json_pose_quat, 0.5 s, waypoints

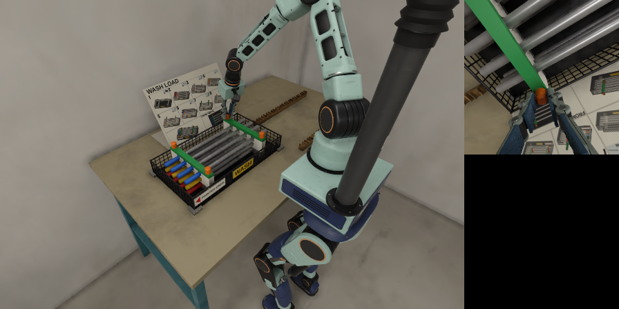R 563 -59 129, 26 -7 -96, 25 97 0, 23. Base. Camera -179 629 752, 55 -52 -65, -70 -71 -1
{"arm": {"position": [0.563, -0.059, 0.129], "rotation": [0.132, 0.123, 0.983, -0.018], "gripper": 0.023}, "base": [0.000, 0.000, 0.000]}

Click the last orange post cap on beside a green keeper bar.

{"arm": {"position": [0.563, -0.059, 0.140], "rotation": [0.132, 0.123, 0.983, -0.017], "gripper": 0.036}}
